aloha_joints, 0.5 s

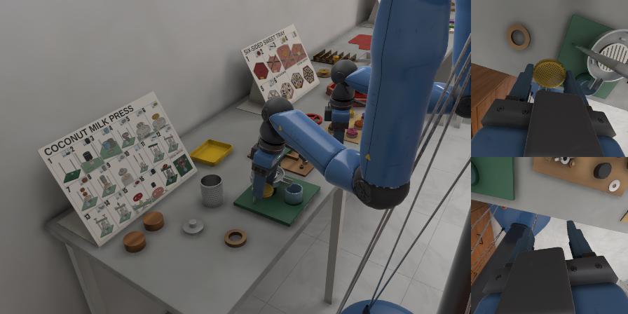R joints -4 -17 116 0 -99 -20, 330 -200 127, 0 0 -100, 40 -91 0, 61. L joints -23 -7 106 -8 -93 30, 403 111 126, 15 9 -98, 13 -99 -7, 56. Torso joints 831. Base. Camera -89 854 788, 52 -67 -54, -81 -59 -6
[-0.406, -0.115, 1.848, -0.140, -1.627, 0.520, 0.60, -0.063, -0.294, 2.021, -0.002, -1.723, -0.353, 0.65, 0.831, 0.000, 0.000, 0.000]

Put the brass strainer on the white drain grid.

[-0.584, 0.140, 1.569, -0.102, -1.671, 0.618, 0.48, -0.065, -0.294, 2.021, -0.002, -1.723, -0.352, 0.65, 0.831, 0.000, 0.000, 0.000]
